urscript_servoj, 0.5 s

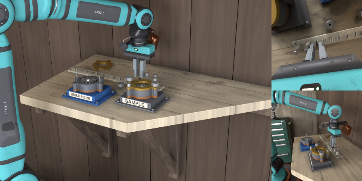R joints 29 -4 111 0 73 -23, 536 -262 46, 0 1 -100, 10 100 1, 15. Camera -925 -918 712, 83 38 -42, 41 -91 -2
servoj([0.5057, -0.0728, 1.9352, 0.0057, 1.2808, -0.4085])
rq_move(221)

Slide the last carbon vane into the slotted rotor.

servoj([0.5052, -0.0675, 1.9509, 0.0038, 1.2565, -0.4083])
